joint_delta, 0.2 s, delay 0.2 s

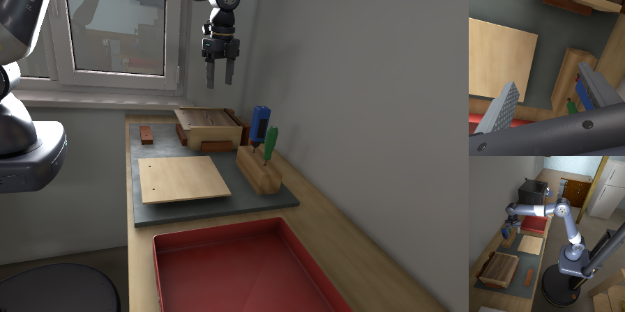R joints -3 38 59 1 78 61, 608 35 294, 7 3 -100, 84 53 8, 72. Torso joints 591. Base. Camera 357 -726 454, 36 82 -44, 93 -34 14

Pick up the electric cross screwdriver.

R521638287492559693500 B500500500
